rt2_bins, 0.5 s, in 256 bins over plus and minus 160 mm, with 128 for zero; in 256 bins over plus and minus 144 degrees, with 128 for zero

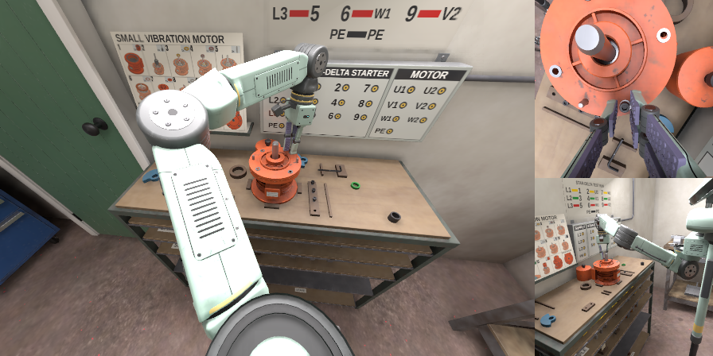R 751 8 161, -8 8 -99, 88 48 -3, 16. Base. Head 9 43. Camera 238 13 495, 72 11 -68, 15 -99 0

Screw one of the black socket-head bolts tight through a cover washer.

0 128 128 128 127 129 114 238 128 128 128 128 128
